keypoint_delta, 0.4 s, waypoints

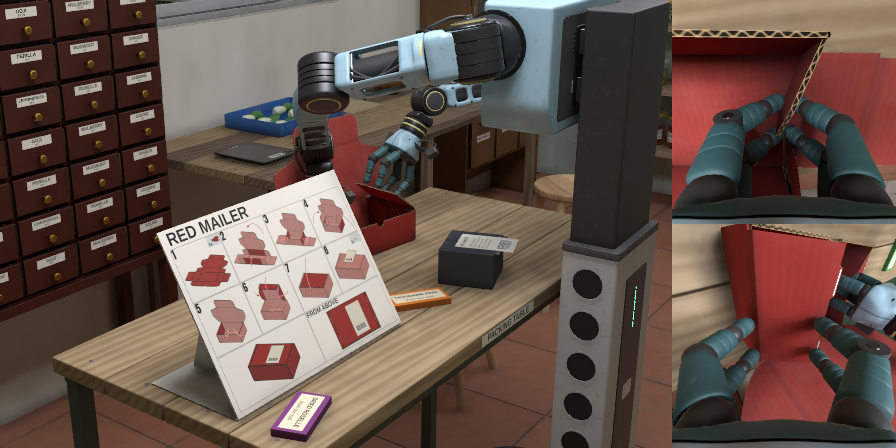R 94 629 2059, -50 80 -34, -53 -59 -61, 57, tips 19 -36 131, 19 37 131, -19 35 131, -19 -35 131. L -23 719 1909, 12 98 -13, -72 0 -69, 0, tips 19 9 131, 19 -6 131, -19 -6 130, -19 8 130. Base. Camera 739, 0 33 94, 100 1 0

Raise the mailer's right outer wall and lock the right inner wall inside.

R491504491522511525506519512t500500500i500506500m500501500r500499500 L499510501504500496504500496t500490496i500510495m500511496r500487495
